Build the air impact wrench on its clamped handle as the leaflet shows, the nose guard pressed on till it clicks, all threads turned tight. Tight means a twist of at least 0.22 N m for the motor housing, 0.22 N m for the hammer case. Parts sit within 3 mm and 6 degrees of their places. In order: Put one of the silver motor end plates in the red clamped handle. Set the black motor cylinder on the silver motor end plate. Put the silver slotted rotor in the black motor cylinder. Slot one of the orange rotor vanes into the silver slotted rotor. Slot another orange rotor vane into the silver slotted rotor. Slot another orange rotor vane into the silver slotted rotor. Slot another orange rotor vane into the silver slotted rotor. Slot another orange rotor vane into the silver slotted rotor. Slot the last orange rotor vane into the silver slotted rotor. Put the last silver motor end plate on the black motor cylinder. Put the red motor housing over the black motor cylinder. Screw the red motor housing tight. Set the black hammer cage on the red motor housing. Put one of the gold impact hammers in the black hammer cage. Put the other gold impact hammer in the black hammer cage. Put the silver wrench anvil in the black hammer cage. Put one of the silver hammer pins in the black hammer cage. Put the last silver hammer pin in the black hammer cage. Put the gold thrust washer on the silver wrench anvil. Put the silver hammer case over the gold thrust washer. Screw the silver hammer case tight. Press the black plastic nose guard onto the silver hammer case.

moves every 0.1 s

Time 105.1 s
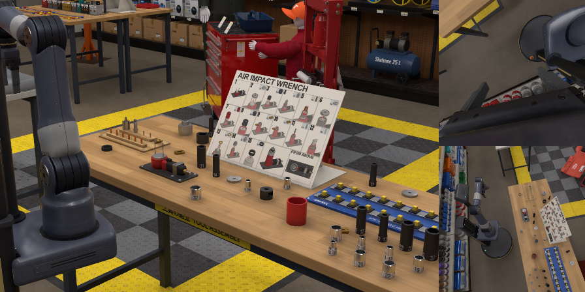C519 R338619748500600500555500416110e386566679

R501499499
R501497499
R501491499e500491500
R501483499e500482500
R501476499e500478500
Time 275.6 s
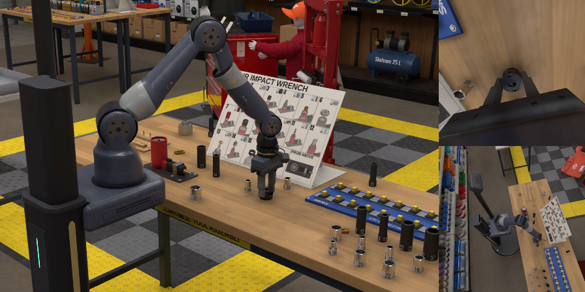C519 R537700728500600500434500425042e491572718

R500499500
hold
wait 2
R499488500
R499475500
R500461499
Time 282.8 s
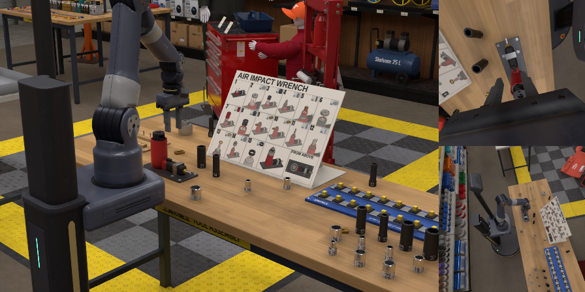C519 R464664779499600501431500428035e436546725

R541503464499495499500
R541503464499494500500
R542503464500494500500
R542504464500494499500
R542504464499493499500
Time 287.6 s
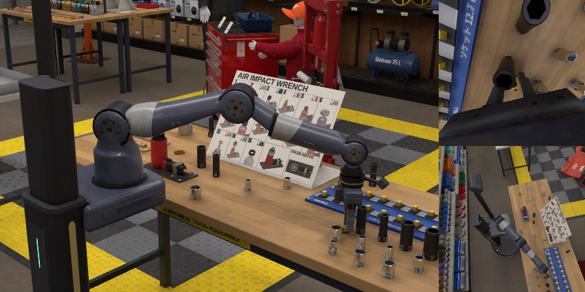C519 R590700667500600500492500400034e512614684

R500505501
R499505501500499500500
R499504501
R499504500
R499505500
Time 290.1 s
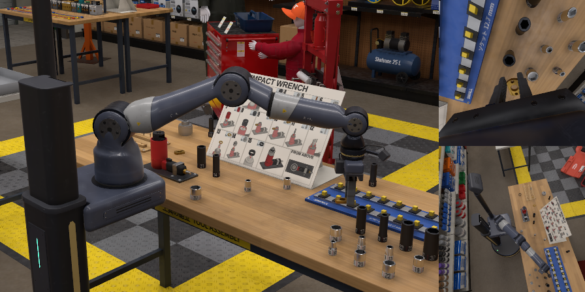C519 R589678669500600499493499400025e508601686

R474475520500493500500
R465485526500489500500
R461492530500486500500
R458495532500482501500
R456495533500479501500
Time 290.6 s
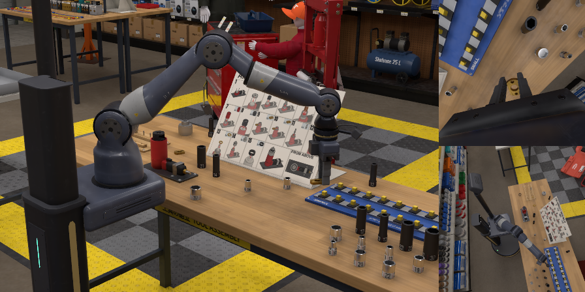C519 R571671683501600499516499401025e495576694

R456495534500477501500
R455495535500475501500
R455495534500473501500
R456495533501472501500
R456496533501470501500
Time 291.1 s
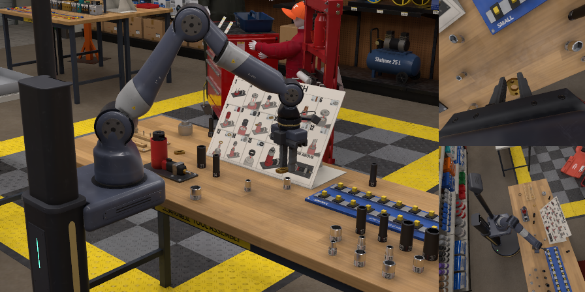C519 R547669702501600499560499420025e479561703

R456496533500469501500
R456495534500469500500
R456495534500469500500
R457495533500469501500
R457496533500468501500
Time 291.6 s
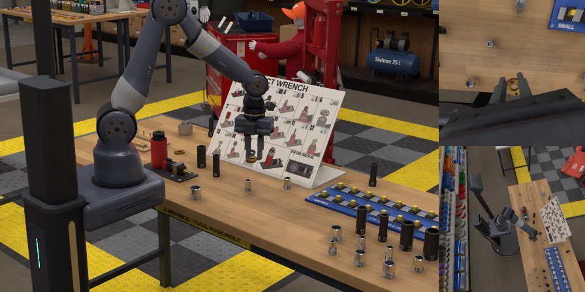C519 R523667721501600499595499468025e462551710

R456496533501469501500
R456496534501470501500
R457495534500470501500
R457496534500471501500
R457496534500473501500
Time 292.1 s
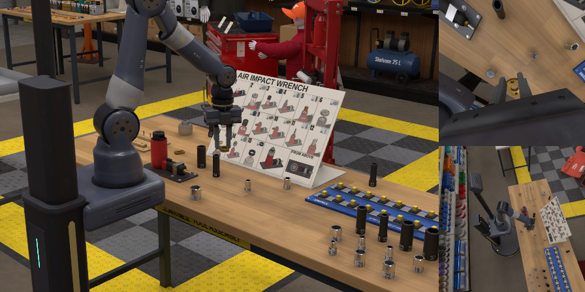C519 R500665740501600499597500525025e447546714

R457496534501475501500
R456495534501477501500
R456495534501479500500
R458496534500482501500
R461496532500485501500
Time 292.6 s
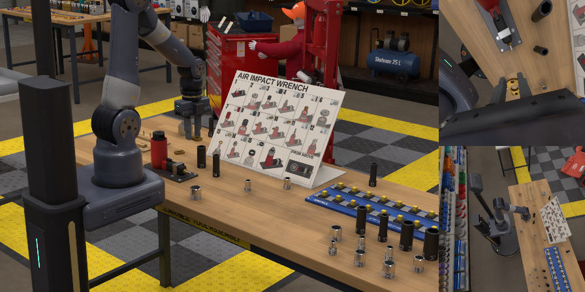C519 R476663758501600499578500563025e436544716

R468497526501490501500
R477498517501494501500
R489499509
hold
hold
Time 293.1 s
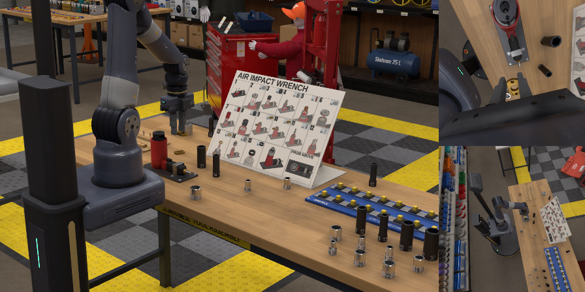C519 R466662767500600499570500571025e434544717

R501499500
hold
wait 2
R502500499
hold
hold
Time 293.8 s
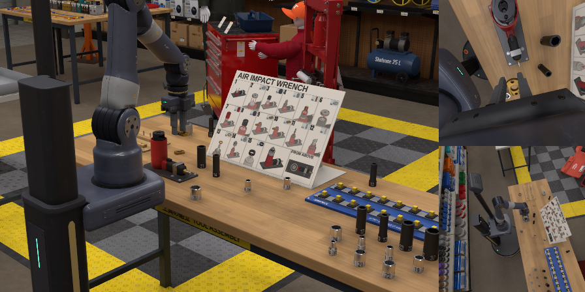C519 R467662767500600500570500571025e434544717

hold
B500503500
B502513500
B504528500
B505541499
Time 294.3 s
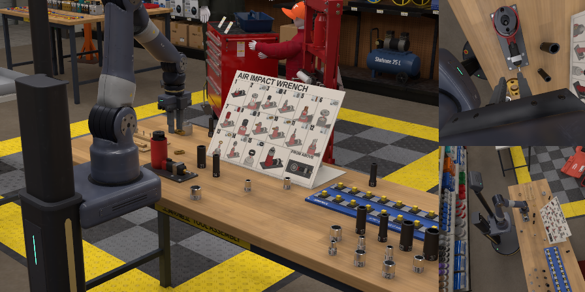C519 R464662771500600500570500571025e430544722

R498500502 B506551499
B507556499
B507558499
B507556500
B506552500
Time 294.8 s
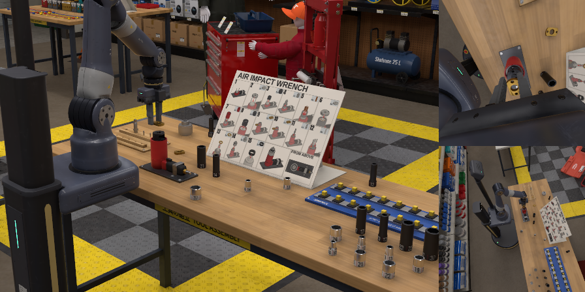C519 R445662795500600500571500571025e412544745

B505542499
B504530499
B502516500
hold
hold
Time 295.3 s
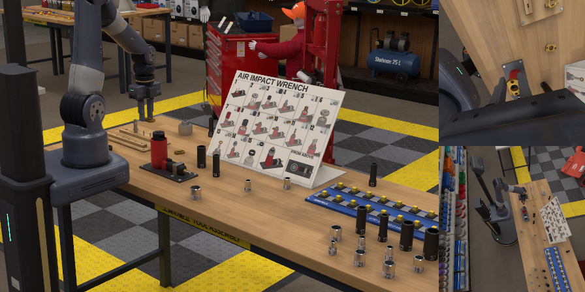C519 R436662806500600500571500571025e403544756

hold
hold
R498498499
R498497498
R498497498501499500500
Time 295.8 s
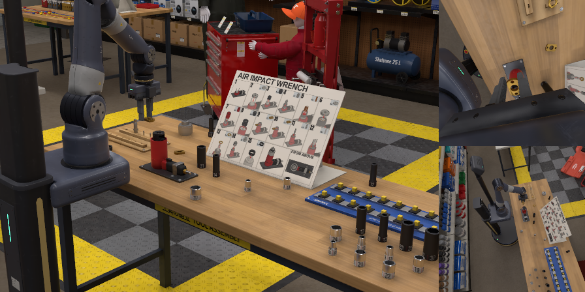C519 R436661805500600500571500571025e403544755

hold
R500500499500500500500
hold
hold
R500505499
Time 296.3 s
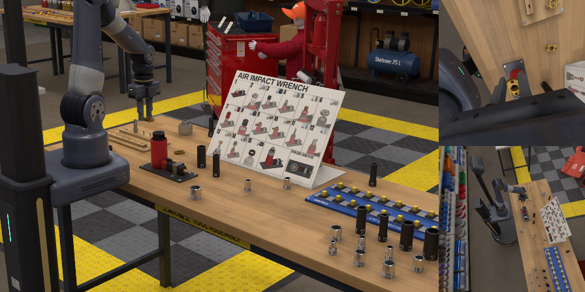C519 R435661805500600500570500571025e403544755

R500513499
R500520499
R500523499
R501520499
R500515499
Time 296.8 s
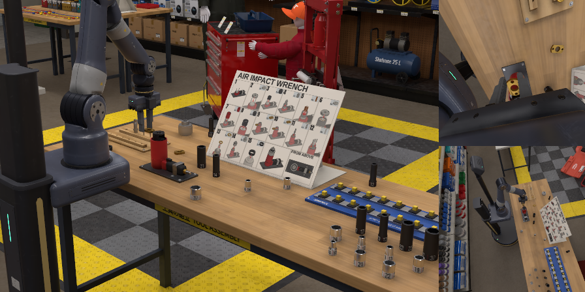C519 R435672805500600500570500571025e408546762

R500507499
hold
hold
hold
R502500498
R503500497
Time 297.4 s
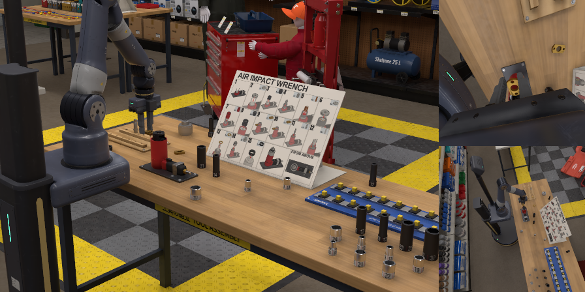C519 R436673805500600500570500571025e409547764

R504500496
R504499496
R504499496
R504500495
R504500495
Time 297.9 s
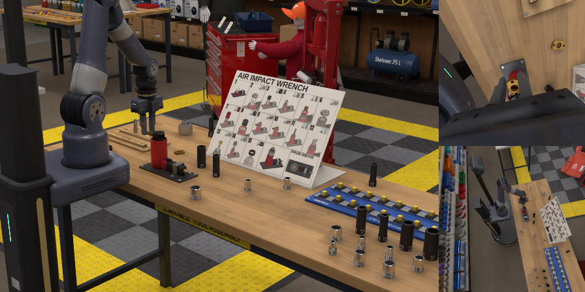C519 R438674803500600500570500571025e409546763

R504499496
R504499496
R504500496
R503500496
R503500496
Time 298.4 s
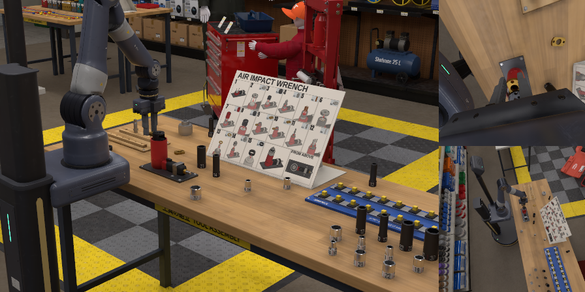C519 R440673801500600500570500571025e410546762

R504499496
R504499495
R504500495
R504500496
R503501497
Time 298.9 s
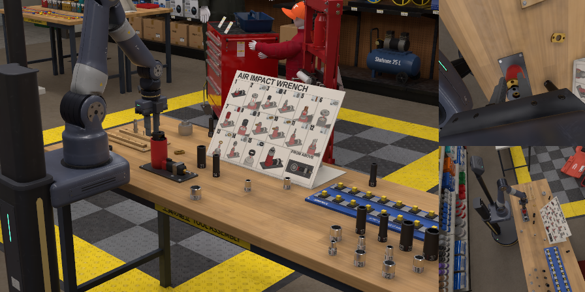C519 R442673799500600500570500571025e411546762

R502502497
R501503498
R501503499
R500502499
hold
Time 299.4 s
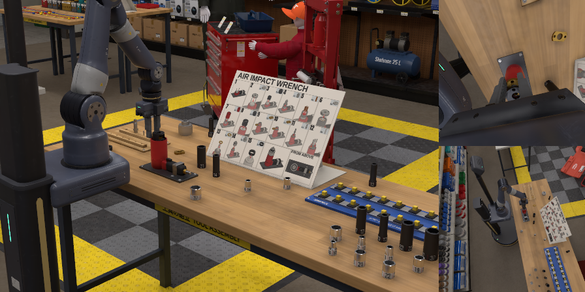C519 R442675798500600500570500571025e412547762

R500500499
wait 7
R499499499500500500540
hold
R500500499
hold
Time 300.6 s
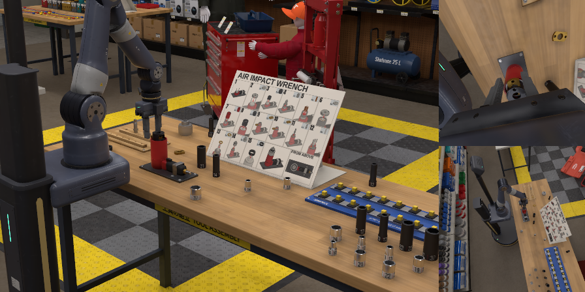C519 R442675798500600500570500571040e412547762

hold
hold
hold
hold
hold
R501498499500505500500
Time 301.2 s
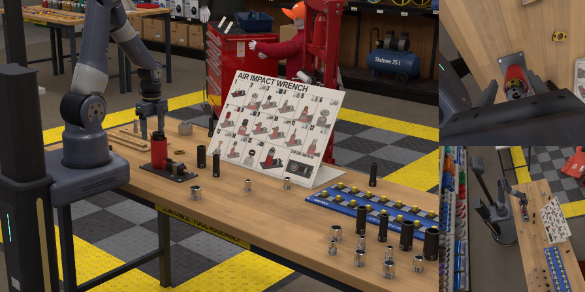C519 R442675798500600500571500571065e412547762

R502497497500511500500
R504498496500523500500
R504500495500534500500
R504501495500541500500
R504500495500545500500
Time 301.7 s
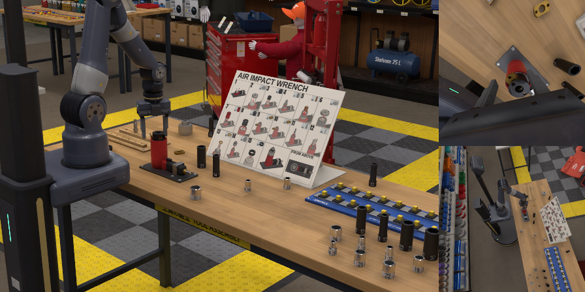C519 R444675796500600500596500529065e412547761

R505500496500547500500
R505500496500547500500
R504500495500545500500
R504500495500542500500
R504500496500533500500
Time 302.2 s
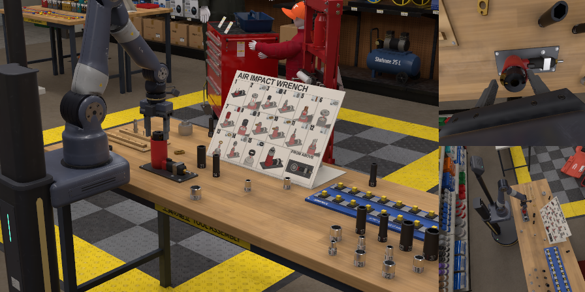C519 R447675794500600500581500442065e413547761

R504500497500523500500
R502500497500512500500
R500500498500503500474
hold
R500499500
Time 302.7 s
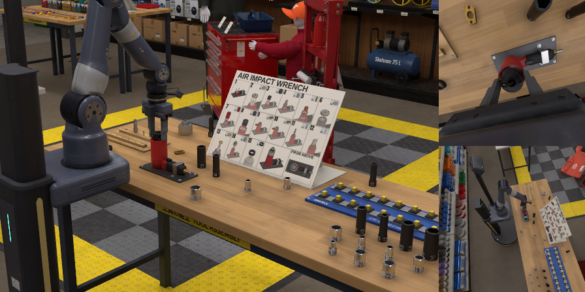C519 R447675793500600500571500430047e413547761

hold
hold
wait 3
R500500499500500500512
hold
hold
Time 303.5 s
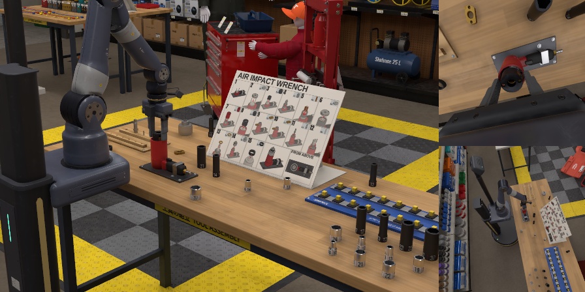C519 R447675793500600500571500430054e413547761

hold
hold
hold
R500488500
R501477501
R503470505
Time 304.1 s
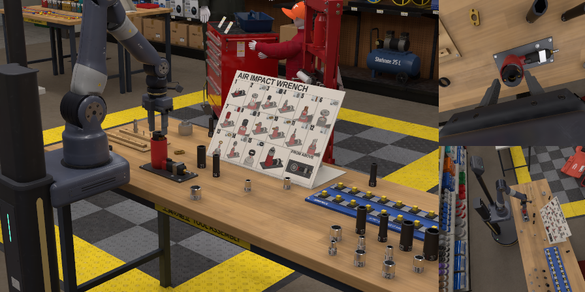C519 R447670793500600500571500430054e410545757

R505471511500501500500
R510483521500503500500
R514497530500505500490
R518508538500509500500
R520513543500512500500
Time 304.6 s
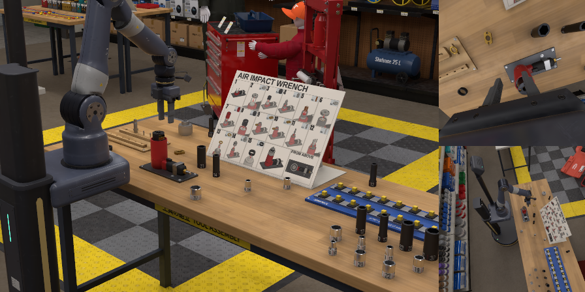C519 R455664809500600500563500423044e413547762

R521516546500514500500
R522517546501514500500
R520518544501512499500
R518521538501510499500
R513528529501506500500
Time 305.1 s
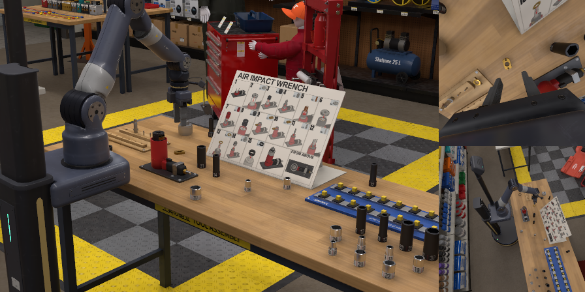C519 R466675832500600500545500411044e426558782

R510536520
R505541510
R501541502
R499535499
R500526499
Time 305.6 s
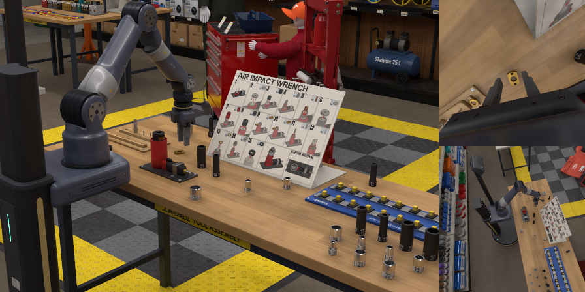C519 R468695836500600500544500410044e435571794

R500513499
hold
R499499498
R499499498500501500500
R500499499
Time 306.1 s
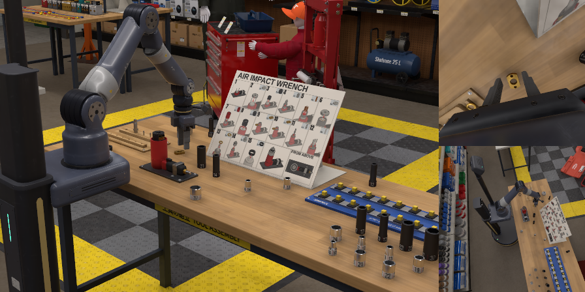C519 R468698836500600500544500410044e436572795

hold
R500500499
R500502499
R500504499
R500505499
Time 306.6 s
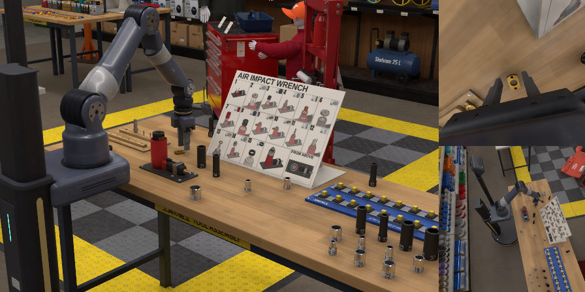C519 R468699836500600500544500410044e437573796

R500505499
R499505500
R499505500
R500505499
R500505499
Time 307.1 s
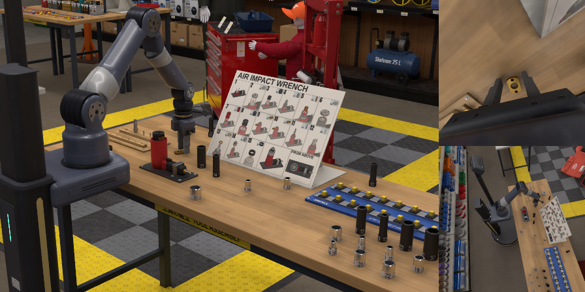C519 R468702836500600500544500410044e438575797

R500505499
R500505499
R500505499
R500499499
hold
